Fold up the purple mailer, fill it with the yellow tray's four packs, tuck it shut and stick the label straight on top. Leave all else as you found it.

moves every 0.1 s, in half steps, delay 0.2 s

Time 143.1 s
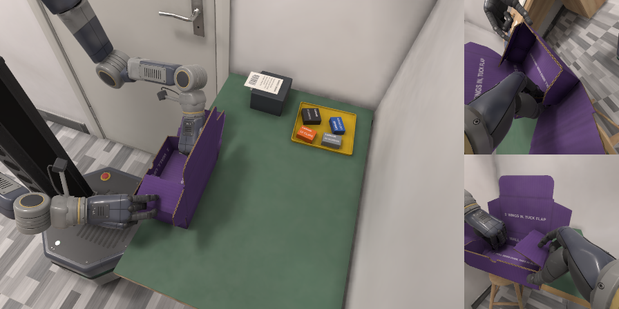C554 R452674342552571547586458469047t516495624i522575627m506540564r488576621l479537555e336662359 L482689385532595498532491594000t516462624i521450626m504451625r488455620l473452608e416659447

R508516505478510527500t502502500i498498498r499498501
R508516504478510527500i498495500r500498501
R506518500478508527500t503501500i498493502r502498500
R504518500479508529500t503501500i499492502r502500500
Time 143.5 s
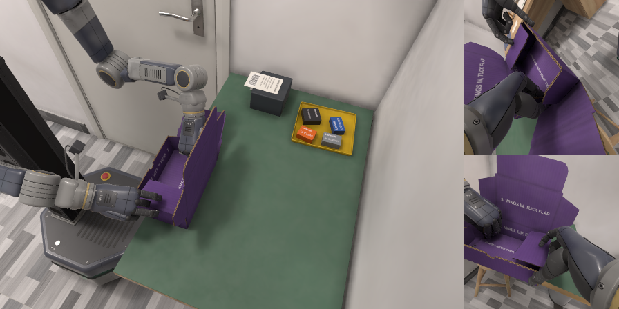C554 R453676343541586530590468469049t513494624i521576624m506540564r486576622l479537555e338662357 L482689385531595498532491594000t516462624i521449626m504451625r488455620l473452608e416659447

R504518499480508531500i500492501r502501499
R504518499482508532500t502502500i500495501r502503499
R500516500483506528500t500502500i501498500r501503498
R497512503481504522500i501504499r500503499
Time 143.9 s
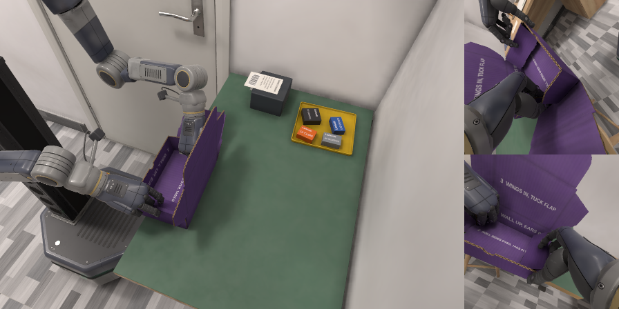C554 R454679343525596514593481468045t516495624i520571626m506540564r488575622l479537555e346664354 L482689385531595498533491594000t516462624i521449626m504451625r488455620l473452608e416659447

R495510504482504520500t498502501i501508499r499502500
R495510504481504518500t498501501i499508499r498499502
R497510503478504515500t499499500i498508498r498496503
R498512501476504511500i496506498r499493502
